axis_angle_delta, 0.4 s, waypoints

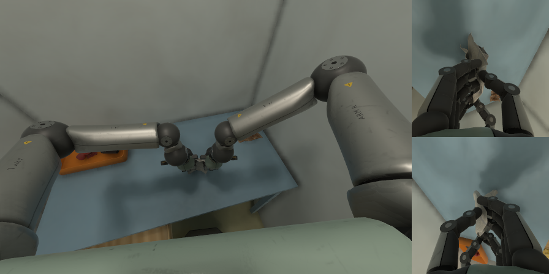R 473 -60 946, 36 13 -92, -93 4 -36, 0, tips 0 -6 142, 23 3 144, 0 12 148, -23 6 145. L 478 33 949, 37 -12 -92, 93 4 37, 0, tips 0 5 143, 23 -6 145, 0 -13 147, -23 -6 145. Base. Head -6 53. Camera 134 -11 1589, 60 -6 -80, -10 -100 0

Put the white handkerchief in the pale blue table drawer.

right position: 0.0 0.0 0.1; rotation: -0.23 -0.97 0.09 0.5; gripper: 0.0; thumb: 0.0 0.5 -0.2; index: 0.0 0.1 0.0; middle: 0.0 -0.9 -0.3; ring: 0.0 -0.2 -0.1
left position: 0.0 0.0 0.0; rotation: 0.78 0.62 -0.11 0.1; gripper: 0.0; thumb: 0.0 -0.7 -0.3; index: 0.0 0.1 -0.1; middle: 0.0 0.9 -0.3; ring: 0.0 0.2 -0.1
base: -7.8 7.3 2.8
